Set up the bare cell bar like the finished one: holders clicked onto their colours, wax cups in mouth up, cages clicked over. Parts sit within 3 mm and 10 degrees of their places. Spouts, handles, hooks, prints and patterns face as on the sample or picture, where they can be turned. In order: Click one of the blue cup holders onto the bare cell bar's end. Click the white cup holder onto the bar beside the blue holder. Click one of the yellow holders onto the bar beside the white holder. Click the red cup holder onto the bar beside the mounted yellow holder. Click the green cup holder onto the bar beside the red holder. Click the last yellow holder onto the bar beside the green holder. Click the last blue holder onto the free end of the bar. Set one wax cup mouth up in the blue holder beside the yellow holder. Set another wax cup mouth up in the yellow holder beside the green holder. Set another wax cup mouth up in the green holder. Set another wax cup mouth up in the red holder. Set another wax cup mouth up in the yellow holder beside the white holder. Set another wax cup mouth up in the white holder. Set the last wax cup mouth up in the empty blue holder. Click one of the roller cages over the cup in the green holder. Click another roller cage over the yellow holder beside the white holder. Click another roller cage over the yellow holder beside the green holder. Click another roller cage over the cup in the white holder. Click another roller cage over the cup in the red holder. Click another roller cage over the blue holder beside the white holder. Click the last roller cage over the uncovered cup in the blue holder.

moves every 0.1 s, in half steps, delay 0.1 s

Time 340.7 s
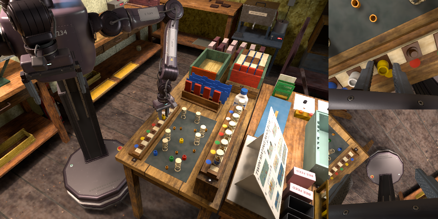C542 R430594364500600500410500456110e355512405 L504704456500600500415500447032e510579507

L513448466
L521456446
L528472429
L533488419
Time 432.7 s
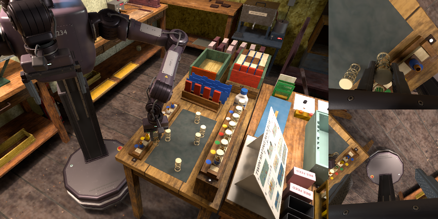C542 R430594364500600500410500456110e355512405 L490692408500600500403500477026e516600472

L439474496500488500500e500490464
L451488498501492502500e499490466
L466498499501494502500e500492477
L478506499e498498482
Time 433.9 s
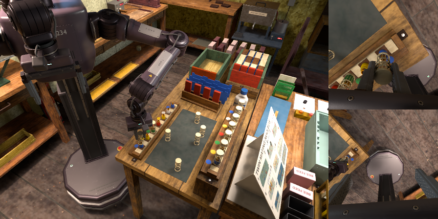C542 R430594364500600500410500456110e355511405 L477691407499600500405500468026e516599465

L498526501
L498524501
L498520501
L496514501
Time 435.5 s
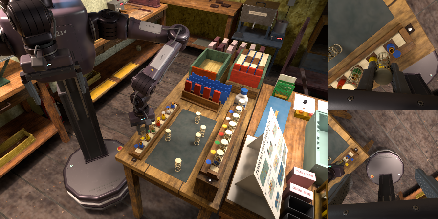C542 R430594363500600500410500456110e355512405 L481688415500600500405500468026e517594474

L513500531
L505508515
L499518504
L497524499
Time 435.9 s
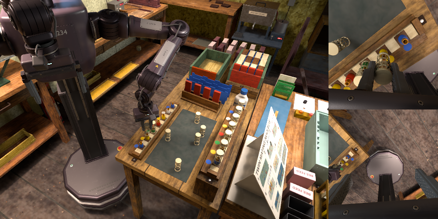C542 R430594364500600500410500456110e355512405 L483690419500600500405500468026e517593479

L498528501
L496526501
L497524503
L498520501
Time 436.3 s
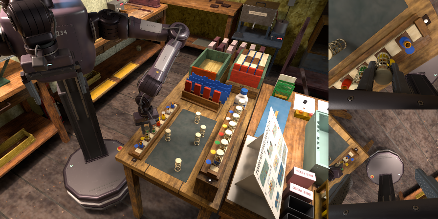C542 R430594364500600500410500456110e355512405 L483696419500600500405500468026e517595477

L498514501
hold
L498504501
hold
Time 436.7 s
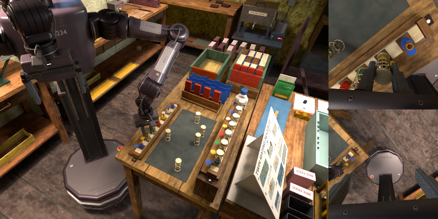C542 R430594364500600500410500456110e355512405 L483698419500600500405500468026e517596477

hold
L498486501
L498468501
L496452501
L496448501
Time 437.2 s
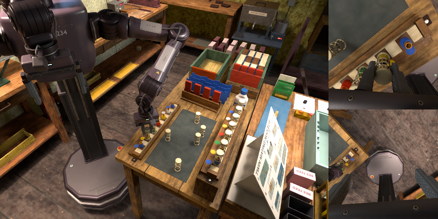C542 R431594364500600500410500456110e355512405 L484693419500600500405500468026e517594479

L496454501
L499458503
L505446513
L514434527
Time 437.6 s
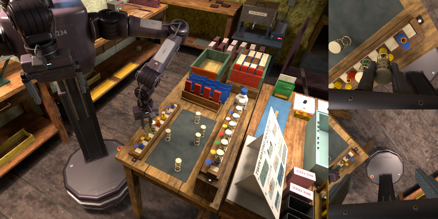C542 R430594364500600500410500456110e355512405 L483684419500600500405500468026e517592480

L525446555
L537470576
L542504583
L538534580
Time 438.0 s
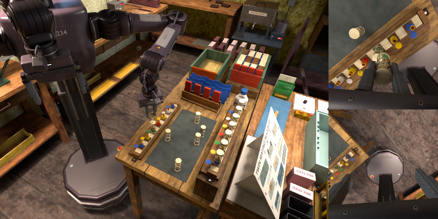C542 R430594364500600500410500456110e355512405 L491674432500600499405500468026e512584502

L529552560
L519558536
L508546516
L499528504
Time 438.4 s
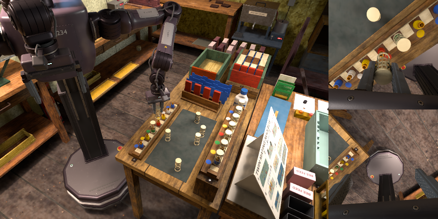C542 R430594364500600500410500456110e355512405 L497685444500600500405500468026e509583508

L496520501
L496520501
L499524503
L499526503
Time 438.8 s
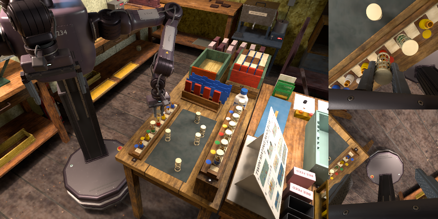C542 R430594364500600500410500456110e355512405 L497690444500600500405500468026e510583507

L497526499
L498526501
L496520501
L496512501
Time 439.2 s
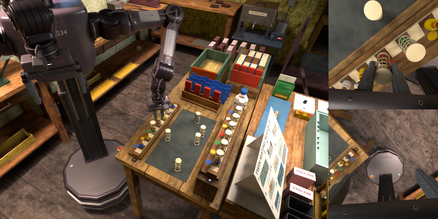C542 R430594364500600500410500456110e355512405 L497697444500600500405500468026e511585504

L498506501
hold
hold
hold
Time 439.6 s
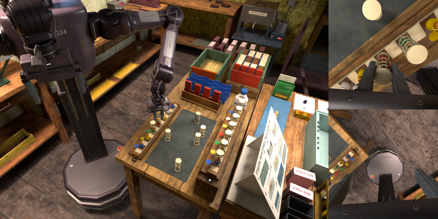C542 R430594364500600500410500456110e355512405 L497698444500600500405500468026e512586503

L498486501
L498468501
L496452501
L497450503
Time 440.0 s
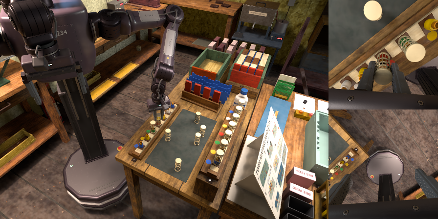C542 R431594364500600500410500456110e355512405 L497693444500600500405500468026e510584506

L502468512
L510488524
L521498541
L527500554e472482546
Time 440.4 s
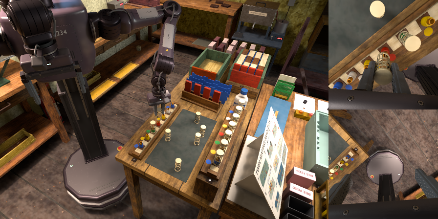C542 R430594364500600500410500456110e355512405 L499688448500600500405500468026e507580512

L521498548
L513498531
L505508515
L501518502
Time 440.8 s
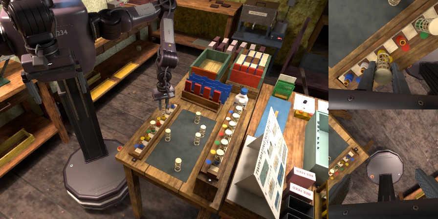C542 R430594364500600500410500456110e355512405 L503688456500600500405500468026e503578518

L497524499
L498528501
L499528503
L497524503
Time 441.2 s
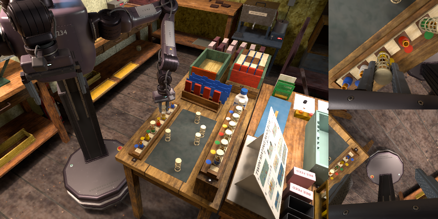C542 R430594363500600500410500456110e355512405 L504693456500600500405500468026e505579516

L496520501
L497514499
hold
hold
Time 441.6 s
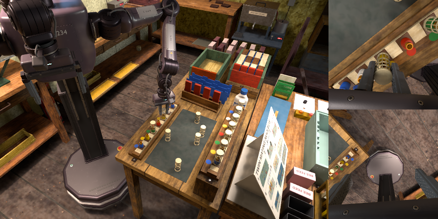C542 R430594364500600500410500456110e355512405 L504698457500600500405500468026e506580514

hold
L498502501
L498500501500500500513
hold
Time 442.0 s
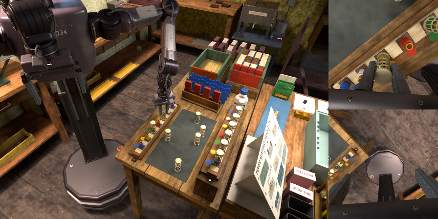C542 R430594364500600500410500456110e355512405 L504698457500600500405500468026e506580514

hold
hold
hold
hold
L496494501
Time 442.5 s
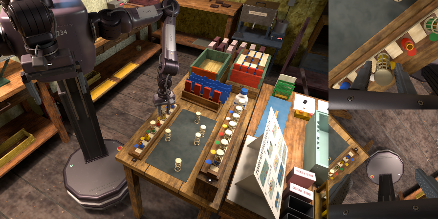C542 R430594364500600500410500456110e355512405 L504698456500600500405500468039e506580513

L496486501
L497474499
L499454492
L502442482
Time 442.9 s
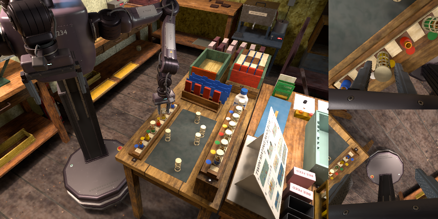C542 R430594364500600500410500456110e355512405 L504695456500600500405500468039e505579515

L505448460
L510466437
L514496419
L515520410
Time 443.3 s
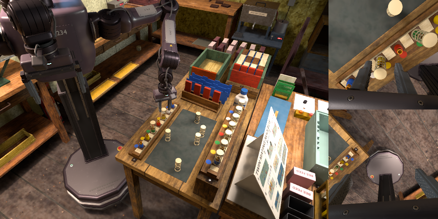C542 R430594364500600500410500456110e355512405 L506685445500600500405500468039e509582508

L515538414
L513544428
L506534451
L503520471
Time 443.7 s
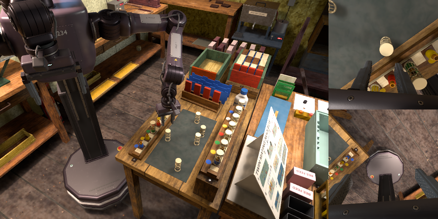C542 R431594363500600500410500456110e355512405 L509692429500600501405500468039e515589494

L500508487
hold
hold
hold
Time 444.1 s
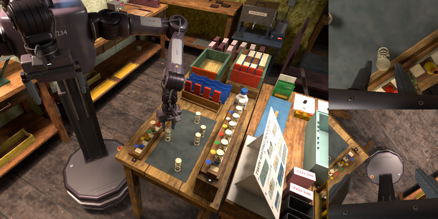C542 R430594364500600500410500456110e355512405 L510695425500600500405500468039e516591490

L496516501e502500489
L496534501
L498540501
L498538501500500500478
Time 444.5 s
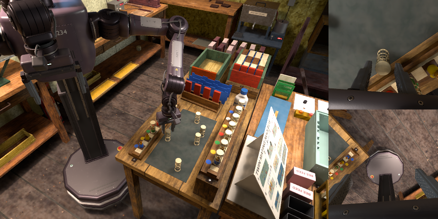C542 R430594364500600500410500456110e355511405 L510701425500600500405500468039e516592487

L498526501
L498512501
hold
L496502501
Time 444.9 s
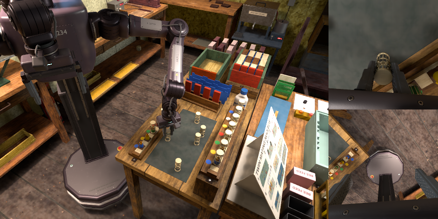C542 R430594364500600500410500456110e355511405 L510705425500600500405500468026e516594486

hold
hold
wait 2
L489492498
L478480493500498500500
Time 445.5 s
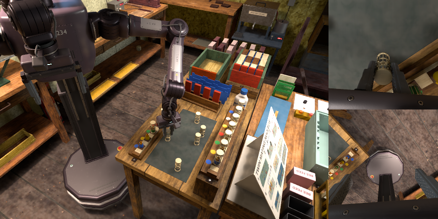C542 R430594364500600500410500456110e355511405 L510705425500600500405500468026e516594486

L464460483
L448444474500496500500
L434436464500494500500
L427440460500494500500
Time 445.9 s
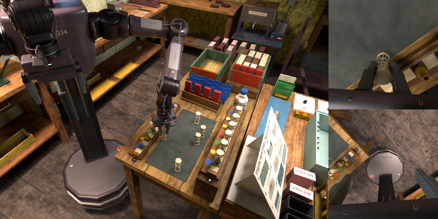C542 R430594364500600500410500456110e355511405 L501696420500600500406500465026e516593483

L424456459500494500500e504506444
L424474459500494500500e502508434
L432488464500496500500e498510435
L441496472500496500500
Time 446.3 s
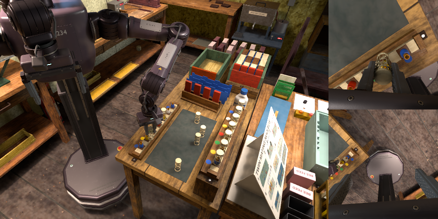C542 R430594364500600500410500456110e355512405 L486688412500600500408500462026e517594473

L459498480
L475500490
L488498496
hold
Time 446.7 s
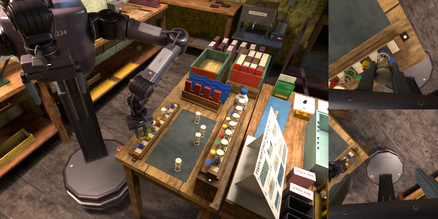C542 R430594364500600500410500456110e355511405 L477688407500600500408500460026e516596465

hold
hold
L498510501
L498520501
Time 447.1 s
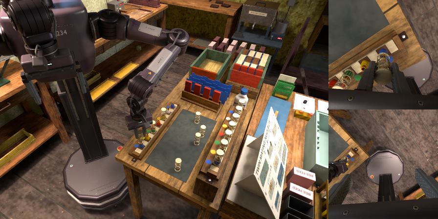C542 R430594364500600500410500456110e355512405 L477688407500600500408500460026e516597464

L496524501
L496526501
L498528501
L498526501
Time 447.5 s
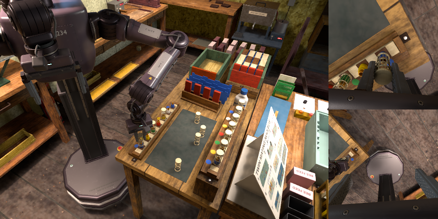C542 R430594364500600500410500456110e355512405 L477694407500600500408500460026e515599463

L497520503
L498514501
hold
hold
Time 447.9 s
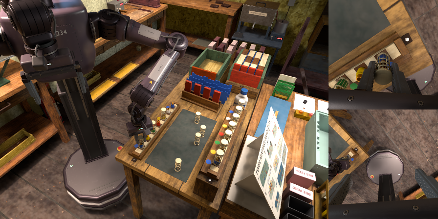C542 R430594364500600500410500456110e355511405 L477697407500600500408500460026e515601463

hold
L498486501
L498468501
L496452501
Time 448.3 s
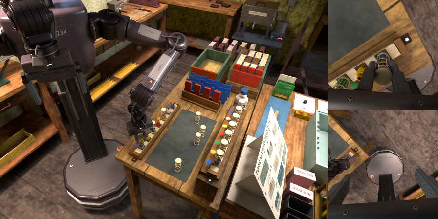C542 R431594363500600500410500456110e355512405 L477694406500600500408500460026e515600464

L497450503
L502468512
L510488524
L521498541
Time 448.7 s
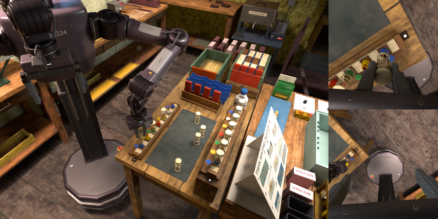C542 R430594364500600500410500456110e355512405 L478688409500600500408500460026e516597467

L527500554
L523498547
L513500531
L503508514
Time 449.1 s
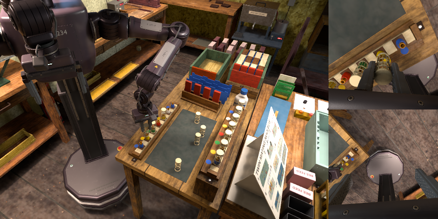C542 R431594364500600500410500456110e355512405 L483688419500600500408500460026e517594479

L499518503
L498524501
L498526501
L498526501
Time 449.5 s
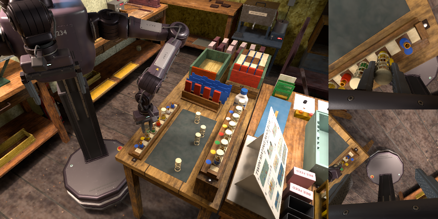C542 R430594363500600500410500456110e355512405 L483692419500600500408500460026e517595479

L499526503
L497520503
L496514499e500500489
hold
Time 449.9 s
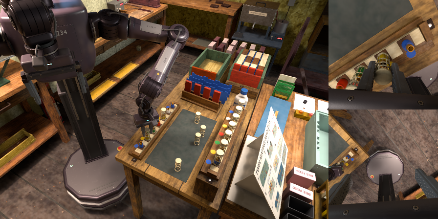C542 R430594364500600500410500456110e355511405 L483697419500600500408500460026e516597477

L498508501
hold
hold
L498514501
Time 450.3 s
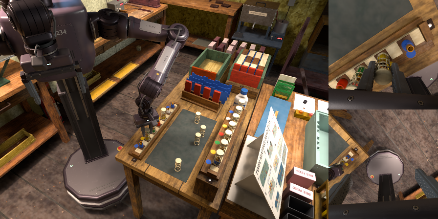C542 R430594364500600500410500456110e356511405 L483697419500600500408500460026e516596477

L498520501
L498522501
L498522501
hold
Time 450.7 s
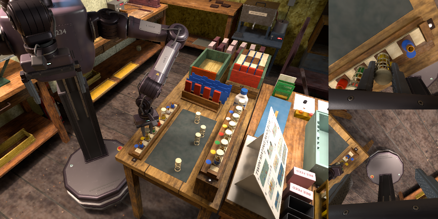C542 R430594364500600500410500456110e356511405 L483697419500600500408500460026e516597476

hold
L498512501
L498502501500498500513
L498500501
hold
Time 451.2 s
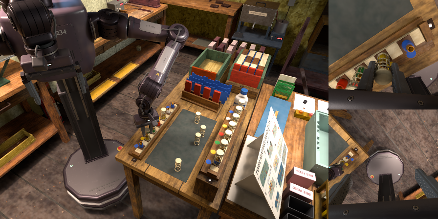C542 R430594364500600500410500456110e356512404 L484697419500600501408500460026e516597477

hold
hold
hold
L497494503
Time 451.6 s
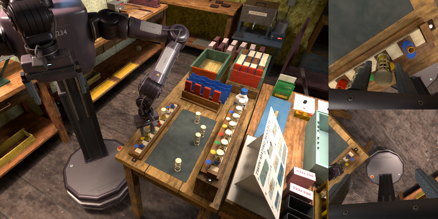C542 R430594364500600500410500456110e355511405 L484698419500600500409500460039e516597477

L498484501
L497472499
L499456498
L504446494500502500500
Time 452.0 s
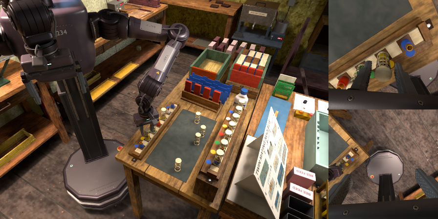C542 R430594364500600500410500456110e355511405 L484693419500600500409500460039e517595478

L517458483500506500500
L531476468500510500500
L547490447500516500500
L562496434500520500500
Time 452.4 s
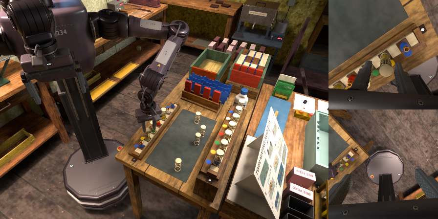C542 R430594364500600500410500456110e355511405 L488686415500600500407500464039e517593477

L569498429499520498500
L570500427499520498500e498498446
L570506429500522500500e495498436
L570512429499522498500
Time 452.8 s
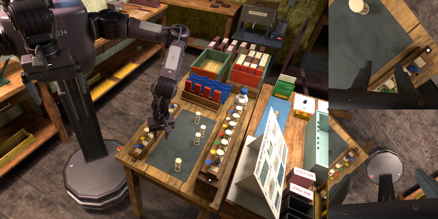C542 R430594364500600500410500456110e355511405 L505686397500600500402500481039e516593464

L564526433499518498500
L556538442499516498500
L541536458499512498500
L524524477499508498500
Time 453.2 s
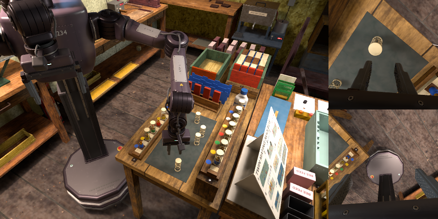C542 R430594364500600500410500456110e355511405 L518692384500600500400500493039e514596453

L508510493
L500502500
hold
hold
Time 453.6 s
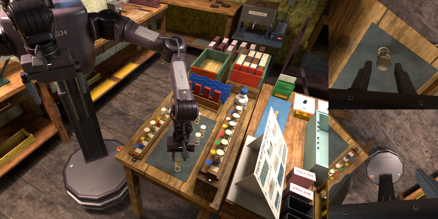C542 R430594364500600500410500456110e355511405 L521695381500600500400500497039e512597448

L496516501
L496534501
L498542501
L498538501500500500477
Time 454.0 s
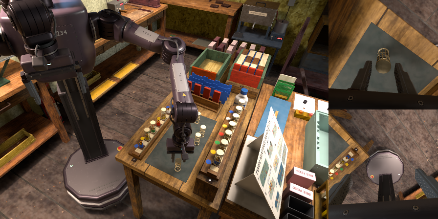C542 R430594364500600500410500456110e355511405 L521700381500600500400500497039e511600447

L496526501
L497512503
hold
hold
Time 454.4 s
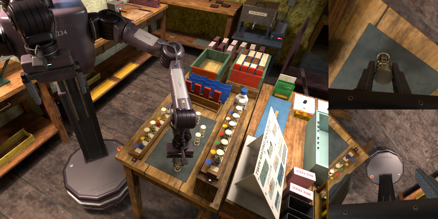C542 R430594364500600500410500456110e355511405 L521705381500600500400500497026e510602446

hold
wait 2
L489490506
L477476512500496500500
L459454523498492501500e517478530
